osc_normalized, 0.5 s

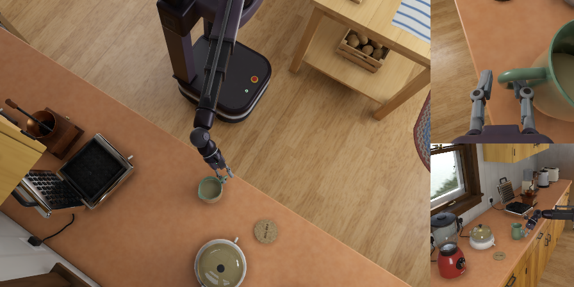R 459 -719 63, 77 -26 -58, -32 -95 0, 24. Camera 558 -941 1319, -16 24 -96, 84 54 -1

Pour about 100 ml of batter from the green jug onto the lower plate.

[0.003, -0.005, -0.001, 0.000, 0.000, 0.000, 1.00]
